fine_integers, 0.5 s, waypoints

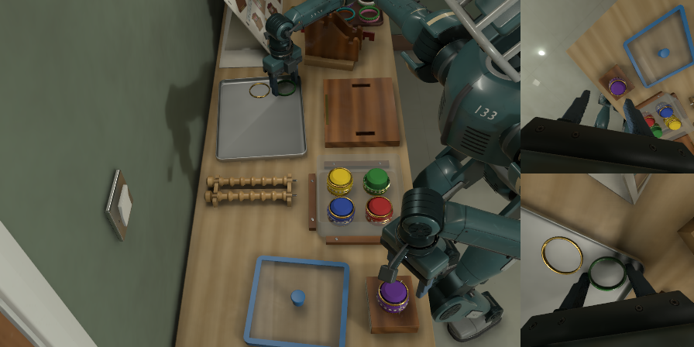R 360 -493 16, 0 4 -100, -96 -29 -1, 64. L 450 309 247, -1 0 -100, 25 -97 0, 60. Base. Camera 816 716 1209, -17 -60 -78, -92 37 -8
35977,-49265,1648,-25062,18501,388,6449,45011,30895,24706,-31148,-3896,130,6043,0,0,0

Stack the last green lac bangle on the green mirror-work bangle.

35821,-47908,3857,-25079,18514,352,5904,45019,30892,24700,-31148,-3896,133,6043,4,-2,0
